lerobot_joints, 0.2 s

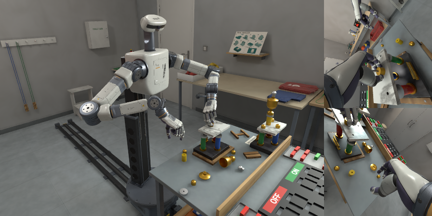R joints -16 63 3 136 47 -65 26, 401 -299 202, 0 0 -100, 96 26 0, 32, tips 15 14 125, 15 79 126, 7 44 74, -10 40 66, -21 39 59. L joints 68 32 -87 105 65 -42 -24, 505 -35 192, 35 -9 -93, 6 100 -7, 19, tips 14 -29 124, 24 -63 125, 5 -61 125, -10 -43 56, -22 -42 51. Torso joints 808. Base. Camera 870 -1145 775, -50 78 -38, 85 53 -3
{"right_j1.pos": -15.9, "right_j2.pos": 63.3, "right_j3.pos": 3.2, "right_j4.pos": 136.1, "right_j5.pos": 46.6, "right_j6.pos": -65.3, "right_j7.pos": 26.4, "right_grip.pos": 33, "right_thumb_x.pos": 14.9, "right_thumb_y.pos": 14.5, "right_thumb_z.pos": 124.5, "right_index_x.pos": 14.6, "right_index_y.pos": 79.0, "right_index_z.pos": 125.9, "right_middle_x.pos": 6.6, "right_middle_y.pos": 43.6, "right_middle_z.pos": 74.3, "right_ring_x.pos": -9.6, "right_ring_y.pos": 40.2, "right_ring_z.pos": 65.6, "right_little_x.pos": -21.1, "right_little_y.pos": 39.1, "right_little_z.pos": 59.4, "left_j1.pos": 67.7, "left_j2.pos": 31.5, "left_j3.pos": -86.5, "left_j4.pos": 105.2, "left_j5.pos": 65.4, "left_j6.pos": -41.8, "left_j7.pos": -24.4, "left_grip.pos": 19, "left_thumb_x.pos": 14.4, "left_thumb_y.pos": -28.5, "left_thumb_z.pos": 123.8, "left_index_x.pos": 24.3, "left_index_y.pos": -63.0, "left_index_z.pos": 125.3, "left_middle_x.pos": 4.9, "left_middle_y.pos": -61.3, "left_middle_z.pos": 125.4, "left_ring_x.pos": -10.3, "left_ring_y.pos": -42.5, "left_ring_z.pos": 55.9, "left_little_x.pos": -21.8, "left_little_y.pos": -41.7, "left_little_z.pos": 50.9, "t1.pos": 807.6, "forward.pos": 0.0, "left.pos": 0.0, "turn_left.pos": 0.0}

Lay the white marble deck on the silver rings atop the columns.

{"right_j1.pos": -16.1, "right_j2.pos": 63.3, "right_j3.pos": 3.4, "right_j4.pos": 136.3, "right_j5.pos": 46.5, "right_j6.pos": -65.2, "right_j7.pos": 26.4, "right_grip.pos": 33, "right_thumb_x.pos": 14.8, "right_thumb_y.pos": 14.6, "right_thumb_z.pos": 124.5, "right_index_x.pos": 15.0, "right_index_y.pos": 79.7, "right_index_z.pos": 125.8, "right_middle_x.pos": 6.6, "right_middle_y.pos": 43.7, "right_middle_z.pos": 73.7, "right_ring_x.pos": -9.7, "right_ring_y.pos": 40.2, "right_ring_z.pos": 65.1, "right_little_x.pos": -20.9, "right_little_y.pos": 39.0, "right_little_z.pos": 59.4, "left_j1.pos": 66.9, "left_j2.pos": 31.5, "left_j3.pos": -86.8, "left_j4.pos": 105.2, "left_j5.pos": 63.8, "left_j6.pos": -41.1, "left_j7.pos": -24.1, "left_grip.pos": 4, "left_thumb_x.pos": 16.6, "left_thumb_y.pos": -60.6, "left_thumb_z.pos": 110.9, "left_index_x.pos": 20.8, "left_index_y.pos": -43.3, "left_index_z.pos": 117.4, "left_middle_x.pos": 5.7, "left_middle_y.pos": -44.3, "left_middle_z.pos": 117.3, "left_ring_x.pos": -10.6, "left_ring_y.pos": -42.2, "left_ring_z.pos": 55.9, "left_little_x.pos": -21.4, "left_little_y.pos": -41.6, "left_little_z.pos": 50.9, "t1.pos": 807.9, "forward.pos": 0.0, "left.pos": -0.1, "turn_left.pos": 0.0}
